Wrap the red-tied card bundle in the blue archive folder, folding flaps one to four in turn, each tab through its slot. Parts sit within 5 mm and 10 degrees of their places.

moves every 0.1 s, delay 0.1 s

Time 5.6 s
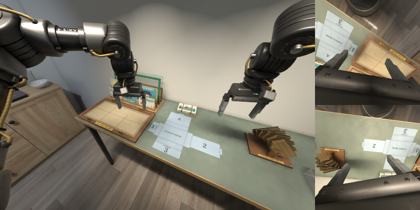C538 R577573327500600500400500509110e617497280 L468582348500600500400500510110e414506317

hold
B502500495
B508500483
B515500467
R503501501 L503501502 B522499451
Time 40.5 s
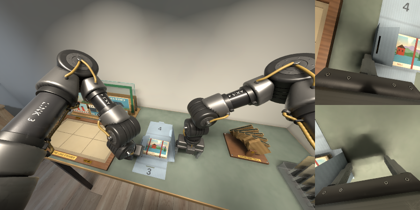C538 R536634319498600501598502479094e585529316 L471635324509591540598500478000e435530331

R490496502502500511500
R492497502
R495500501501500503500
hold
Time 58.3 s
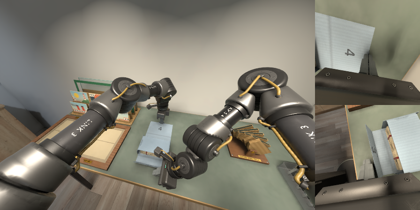C538 R497633295445582517524496597000e579545320 L506636375500600500521500598000e468550328

R508508517
R505504515
R503503513
R502502511
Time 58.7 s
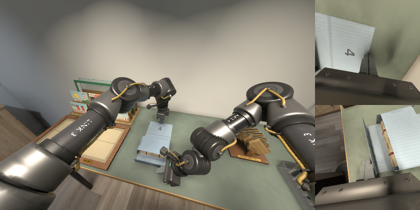C538 R499635300443580517524497597000e588549319 L506636375500600500521500598000e468550329

R501501509501501500500
R501498507501501501500
R501495507502501503500
R500493507502500504500
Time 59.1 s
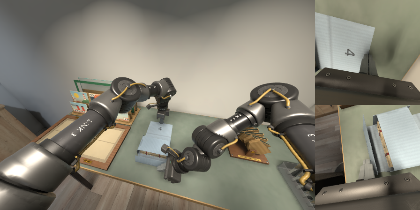C538 R500634302442580517524497597000e591550318 L506636375500600500521500598000e468550328

R501492508502500505500
R501491509502501505500
R501491510502500505500
R501492512501500505500
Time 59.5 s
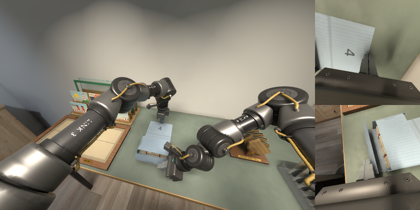C538 R500631303437576518524497597000e599552315 L506636376500600501521499598000e468550328

R502494514500499505500
R502496515
R502498515499499502500e509498496
R501500513
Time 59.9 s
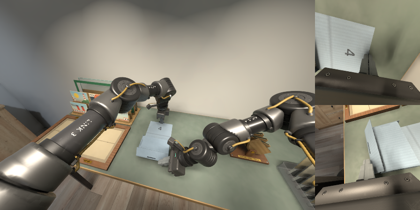C538 R501628307432572516522499598000e605553313 L506636376500600501521499598000e468550328

R501505508
R500510503
R500511501
R499508501
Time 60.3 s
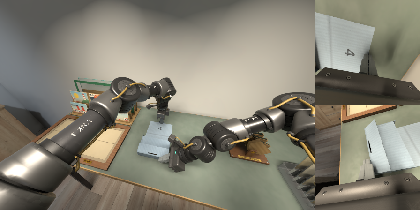C538 R502630310432571515521500598000e606555312 L506636376500600500521500598000e468550328

R500507501
R500506501
R500506501
hold
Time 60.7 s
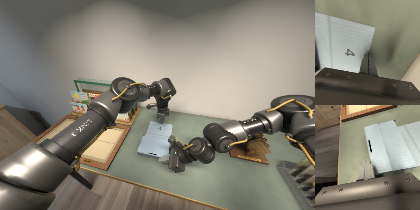C538 R502631310431571516521499598000e606556312 L506636376500600501521499598000e468550328

hold
hold
hold
hold
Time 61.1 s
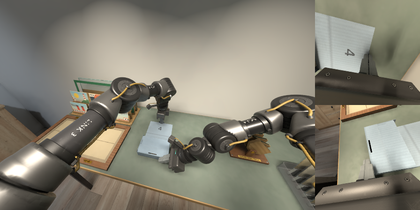C538 R502631310432571516521499598000e606556312 L506636376500600501521499598000e468550328

R500506500 L499495497506500499500
L499485496515500497500
L499475493523500495500
L498470490527500494500
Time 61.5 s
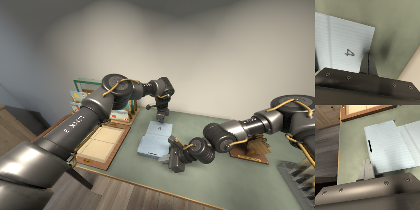C538 R501631310431571516521499598000e606556312 L505634375501599510521490597000e459547331

L498469485531501493500
L497470480534501492500
L497475479530501493500
L498482481522501495500
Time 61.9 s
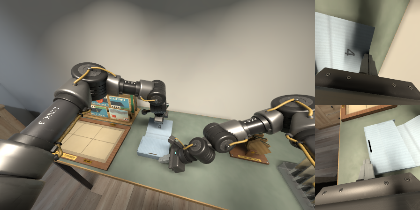C538 R502631310432571516521499598000e606556312 L505621371510585552518447583000e442538333

L500495493507501498500
L502508505492501502500
L503516513482500504500
L503520514477500505518e503507501
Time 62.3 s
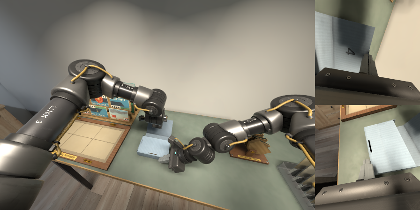C538 R502631310432571516522499598000e606556312 L504619369513578561517437576000e441538333

L502516510482500504500
L501509504490500502500
hold
L500500501
